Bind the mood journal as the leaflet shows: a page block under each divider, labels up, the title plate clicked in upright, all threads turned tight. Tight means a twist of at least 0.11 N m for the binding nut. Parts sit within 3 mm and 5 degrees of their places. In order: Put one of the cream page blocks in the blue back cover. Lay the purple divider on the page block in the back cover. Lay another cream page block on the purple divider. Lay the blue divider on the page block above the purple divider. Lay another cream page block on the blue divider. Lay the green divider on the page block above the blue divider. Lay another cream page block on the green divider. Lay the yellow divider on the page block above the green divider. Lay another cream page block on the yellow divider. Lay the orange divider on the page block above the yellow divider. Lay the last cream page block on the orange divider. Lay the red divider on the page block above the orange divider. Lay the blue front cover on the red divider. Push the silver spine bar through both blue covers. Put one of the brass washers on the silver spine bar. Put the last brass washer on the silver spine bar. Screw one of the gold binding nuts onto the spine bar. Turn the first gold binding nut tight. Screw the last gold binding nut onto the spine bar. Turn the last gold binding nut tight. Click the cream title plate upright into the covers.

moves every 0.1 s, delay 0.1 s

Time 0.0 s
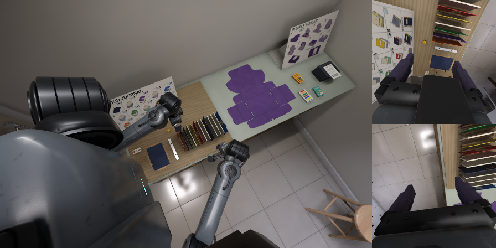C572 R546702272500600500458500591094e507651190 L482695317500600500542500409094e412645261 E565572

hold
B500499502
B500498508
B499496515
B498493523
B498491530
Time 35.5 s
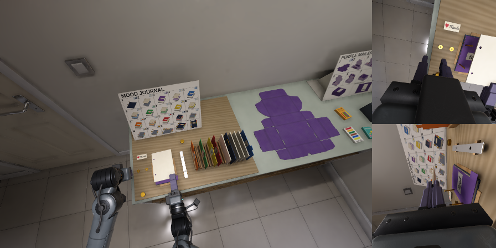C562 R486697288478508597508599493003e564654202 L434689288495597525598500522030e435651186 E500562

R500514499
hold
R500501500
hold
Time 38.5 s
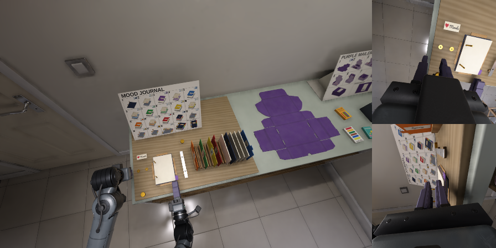C562 R491709282478505597512599498013e557653199 L434689288495597525598500522030e435651186 E500562

R541492509507499483500e541501510
R543495511505500483500e541498512
R544495512504500483500
R543495511504500483500
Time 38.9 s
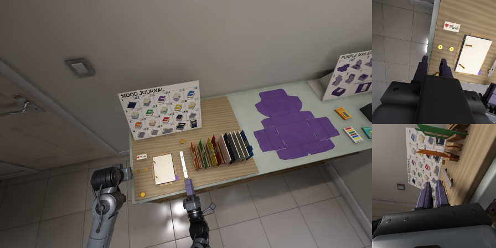C562 R509705285478501598536593508013e575653203 L434689288495597525598500522030e435651186 E500562

R544495511504500482500
R543496511504500482500
R543496511504500483500
R543495511504500483500
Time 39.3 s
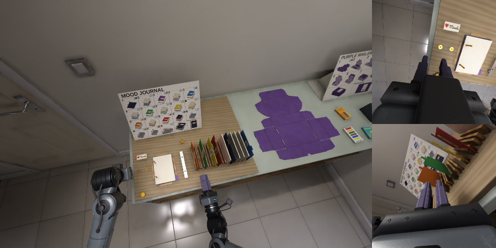C562 R531703291478501598562577513013e596649207 L434690288495597525598500522030e435651186 E500562

R544495511504500483500
R544495511504500482500
R544495511504500482500e526486510
R543496511504500483500e524486510
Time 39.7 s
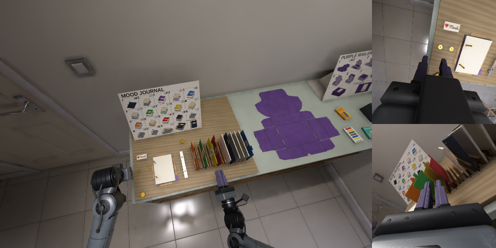C562 R548701295478501598579559517013e607644209 L434690288495597525598500522030e435651186 E500562

R543496511504500483500
R544495511504500483500
R544495510504500483500
R543495511505500482500
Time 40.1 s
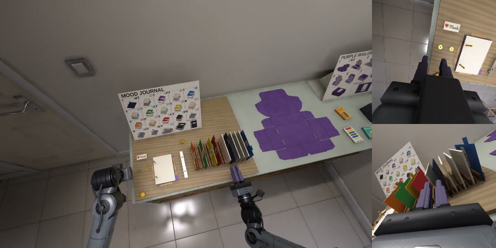C562 R567699300478501598591535520013e617637213 L434690288495597525598500522030e435651186 E500562

R543495511505500482500
R539496513504500484500
R532497515503500487500
R520498518502500491500
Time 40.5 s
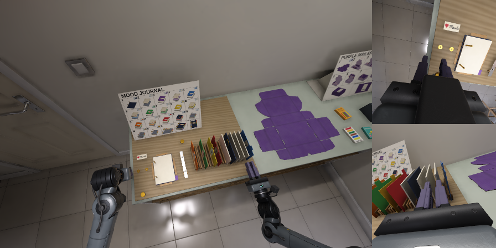C562 R586697305478500597597508522013e624631215 L434690288495597525598500522030e435651186 E500562

R506499519
R498500519
R496500517
R497500512
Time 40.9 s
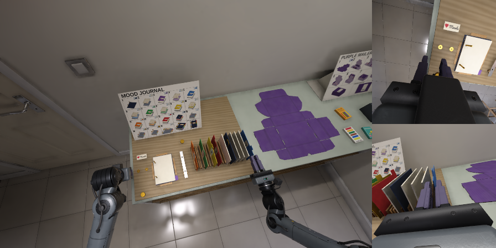C562 R591697314478499597597500522013e624631219 L434690288495597525598500522030e435651186 E500562

hold
hold
hold
hold
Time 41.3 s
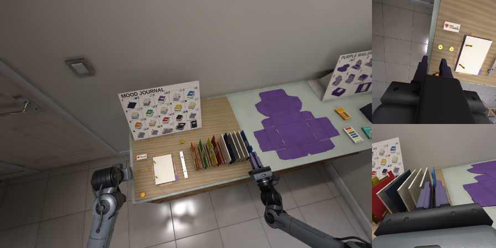C562 R590697317478500597597500522013e623631220 L434690288495597525598500522030e435651186 E500562

R500500500500500500487
hold
hold
hold
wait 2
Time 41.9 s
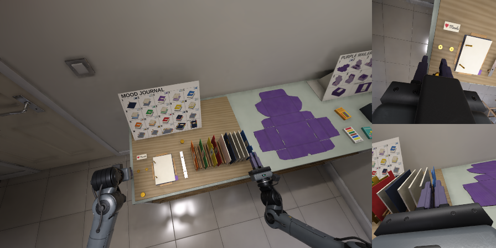C562 R590697317478500597597500522003e623631220 L434690288495597525598500522030e435651186 E500562

R499499500
R499492500
R499483500500500500500
R500470500e522477502
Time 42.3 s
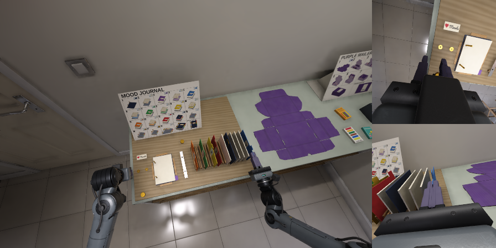C562 R590695317478500598598500522000e624630220 L434690288495597525598500522030e435651186 E500562

R500459500
R500452501
R499450500500500501500
R491454498500500503500
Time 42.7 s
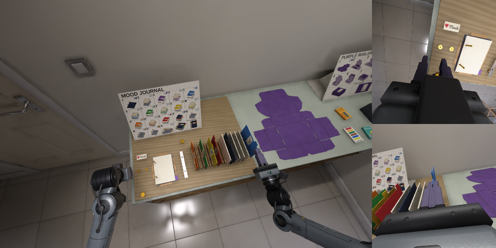C562 R590676317478500598598500522000e638614220 L434689288495597525598500522030e435651186 E500562

R481461496499499507500
R467479493498499512500
R457497490497500515500
R451506488497500517500
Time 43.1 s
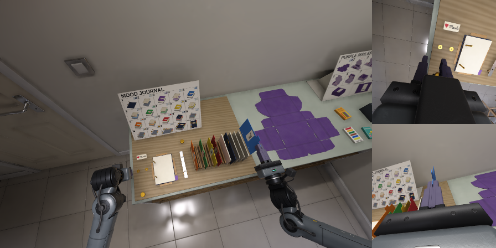C562 R582662315478500598597511522000e640610219 L434689288495597525598500522030e435651186 E500562

R452507488497500518500e479530502
R453507488496500517500e477529502
R453506489496500517500e474530500
R452507488496500517500e472531498
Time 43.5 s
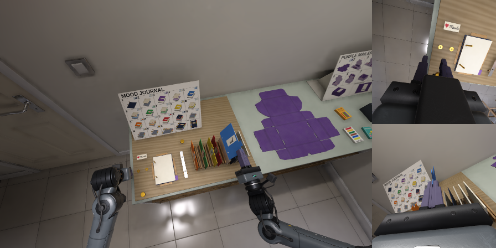C562 R560665310478500598591537520000e631623219 L434689288495597525598500522030e435650186 E500562

R452507488497500517500e469530497
R452506488497500517500e467528496
R452506489496500517500e465526496
R453507488496500517500
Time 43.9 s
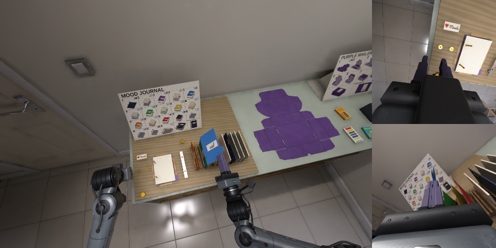C562 R539668304478500598578561517000e617637218 L434690288495597525598500522030e435651186 E500562

R454509488496500517500
R457513489495500517500
R461517489495500517500
R464521489495500517500
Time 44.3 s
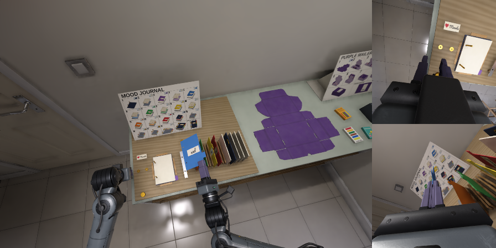C562 R519673299479501598559580512000e600647214 L434690288495597525598500522030e435651186 E500562

R466524488494500516500
R467525489494500516500
R467526489494501517500e463508492
R467526489494501517500
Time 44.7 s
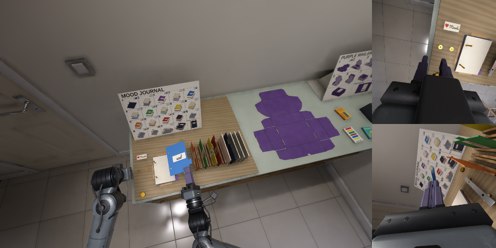C562 R503683294478503598537593505000e584652209 L434690288495597525598500522030e435651186 E500562

R467526489494500516500
R471527490494500514500
R476527492495500512500
R486523495
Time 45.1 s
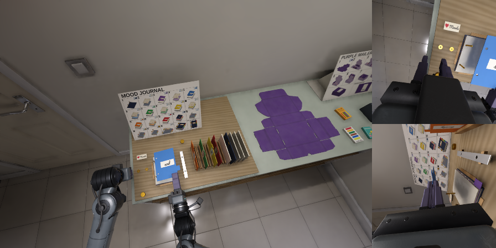C562 R489694289478507597513599496000e567654205 L434690288495597525598500522030e435651186 E500562

R496518498499500502500
R501511500
R501504500
hold
